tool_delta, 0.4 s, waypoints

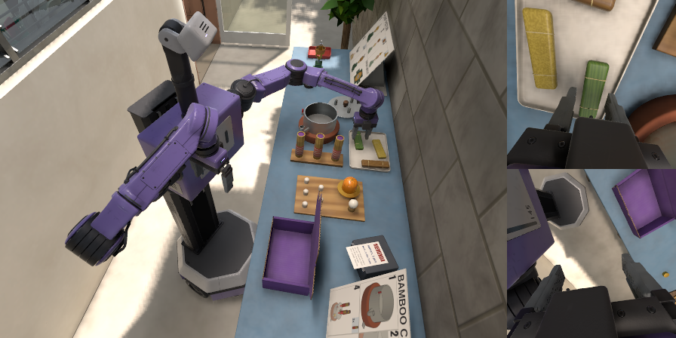R -140 668 527, 0 100 0, 84 0 -55, 94. L 448 996 1013, 0 100 0, -100 0 8, 48. Base. Camera 1042, -3 77 64, 100 4 0

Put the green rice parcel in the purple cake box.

R500500500 L500500526500500500500 B500500499
